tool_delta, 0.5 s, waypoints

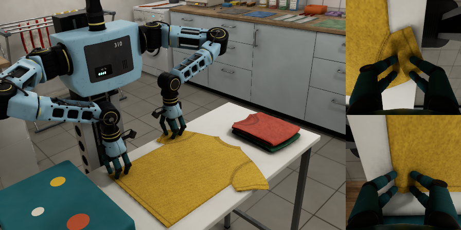R -233 672 885, 0 100 0, 65 0 -76, 25, tips 19 -20 131, 19 21 131, -19 21 131, -19 -20 131. L -43 672 1119, 0 100 0, -65 0 76, 24, tips 19 20 131, 19 -21 131, -19 -21 131, -19 20 131. Base. Camera 688, -3 47 88, 100 6 0

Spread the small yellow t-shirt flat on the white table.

R500508502501500500485t500509500i500493501m500494501r500509500 L500491501500500500485t500491500i500507500m500507500r500493500 B500500500
